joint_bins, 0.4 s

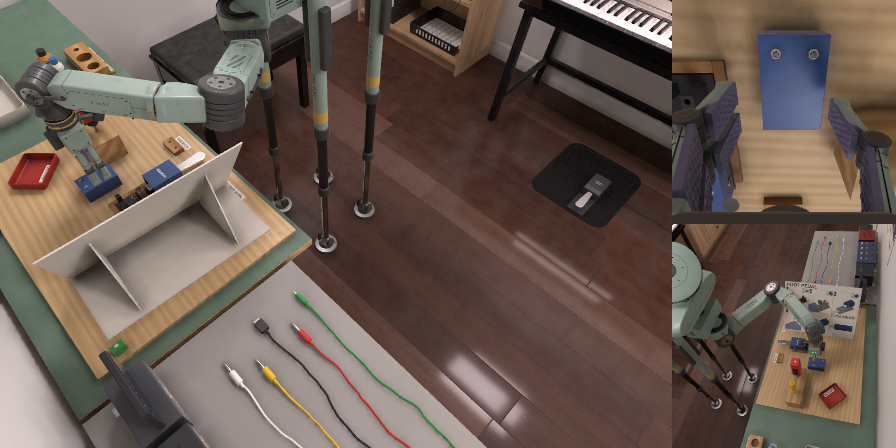R joints -51 104 82 99 75 95 131, 731 -4 92, 0 -1 -100, -2 -100 1, 70. Torso joints 563. Base. Camera 832 966 941, -40 -41 -82, -72 70 -1

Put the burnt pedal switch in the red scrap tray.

83 126 118 153 125 131 146 99 128 128 128 128
